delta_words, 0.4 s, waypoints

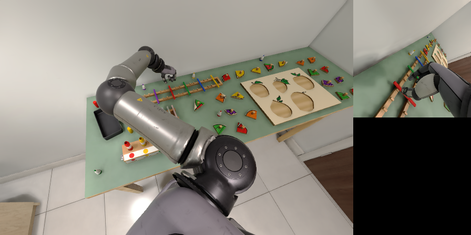R -39 511 542, -2 100 -1, 93 2 36, 12, tips 12 22 105, 13 56 105, 6 37 62, -8 34 55. Base. Head -48 58. Camera 579, 0 85 52, 100 0 0

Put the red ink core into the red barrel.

R down 12 away 5 tipaway 1 cw 2 tipright 1 close 1t500500500i499500500m500500499r500500499 B500500500 E500500
